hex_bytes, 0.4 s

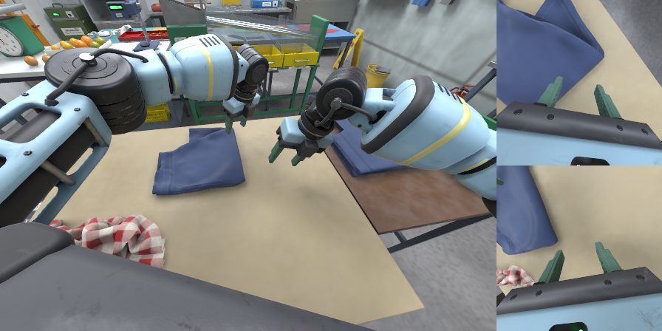R 97 334 302, -30 95 13, 95 29 9, 60. L -43 357 481, -23 97 11, 70 9 71, 60. Base. Camera 444, 0 76 64, 100 0 0

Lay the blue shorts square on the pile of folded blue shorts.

8495E394686481B7B67528A483982B89A878B1273B800800800
